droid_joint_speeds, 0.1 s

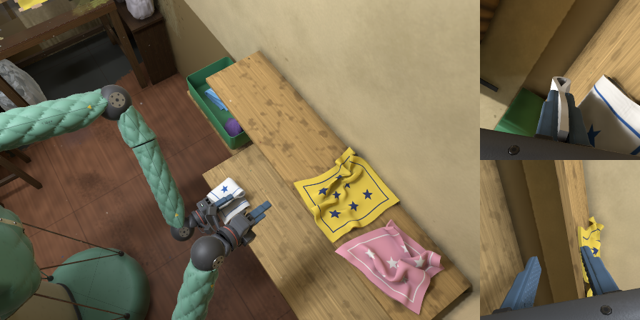R joints 20 37 -9 125 23 -62 -67, 802 -332 1123, 94 14 -31, 31 4 95, 50. L joints 76 4 -125 91 -14 -97 -124, 787 -159 842, 100 0 0, 0 -37 -93, 6. Torso joints 744. Base. Camera 595 -554 2079, 23 37 -90, 83 -55 -2

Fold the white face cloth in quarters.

[0.00, 0.00, 0.00, 0.00, 0.01, 0.00, 0.00, 0.55, 0.00, -0.14, -0.08, -0.13, 0.10, -0.02, -0.29, 0.95, -0.002, 0.000, 0.000, 0.00]
